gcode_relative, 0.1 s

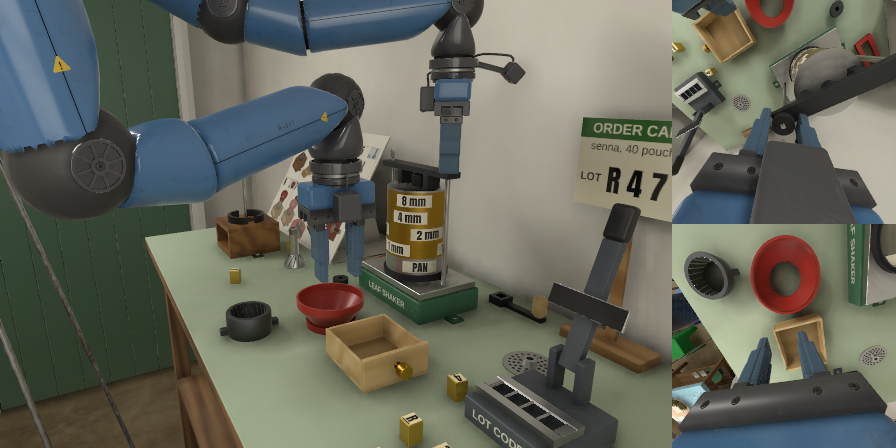R 438 -85 122, 0 -1 -100, 100 -10 0, 38. L 640 -73 251, -1 -1 -100, 64 77 -1, 38. Base. Camera 147 -641 361, 45 85 -27, 88 -47 -2

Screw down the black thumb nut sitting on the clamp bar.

T2 G91 G1 X-0.8 Y-0.1 Z0.6 A0.0 B0.0 C0.0 S0.0
